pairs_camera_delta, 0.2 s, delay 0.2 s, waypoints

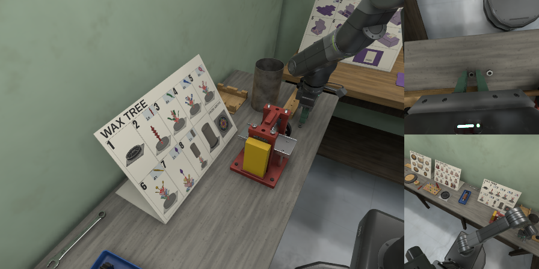R 378 -63 924, 5 72 69, -54 60 -59, 20. Camera 626, -5 -72 -69

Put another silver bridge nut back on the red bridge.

position x=+0 y=+0 z=-1 rotation rx=+0.2 ry=+0.4 rz=+0.4 grip=-14
